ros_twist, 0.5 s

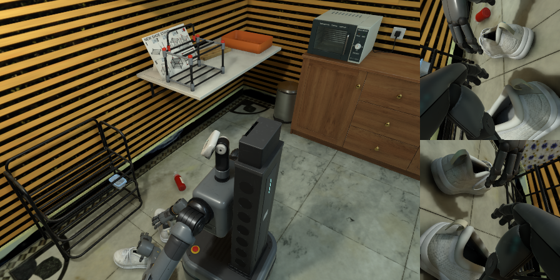R 460 8 142, 34 -23 -91, 57 82 0, 96, tips 17 -23 116, 30 116 117, 6 118 119, -19 118 115. L 452 217 138, 36 19 -92, -47 88 0, 96, tips 17 23 117, 30 -117 117, 6 -117 119, -19 -117 115. Base. Camera -398 788 1642, 43 -67 -60, -85 -53 -2

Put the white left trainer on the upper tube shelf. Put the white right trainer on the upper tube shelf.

right_twist: {linear: {x: 0.040, y: -0.034, z: -0.120}, angular: {x: 0.00, y: 0.02, z: 0.00}}
right_gripper: {position: 0.096}
right_thumb: {thumb_x: 0.000, thumb_y: 0.000, thumb_z: 0.000}
right_index: {index_x: 0.000, index_y: 0.000, index_z: 0.000}
right_middle: {middle_x: 0.000, middle_y: 0.000, middle_z: 0.000}
right_ring: {ring_x: 0.000, ring_y: 0.000, ring_z: 0.000}
left_twist: {linear: {x: 0.048, y: 0.022, z: -0.117}, angular: {x: 0.00, y: 0.00, z: 0.00}}
left_gripper: {position: 0.096}
left_thumb: {thumb_x: 0.000, thumb_y: 0.000, thumb_z: 0.000}
left_index: {index_x: 0.000, index_y: 0.000, index_z: 0.000}
left_middle: {middle_x: 0.000, middle_y: 0.000, middle_z: 0.000}
left_ring: {ring_x: 0.000, ring_y: 0.000, ring_z: 0.000}
cmd_vel: {linear: {x: 0.000, y: 0.000}, angular: {z: 0.000}}
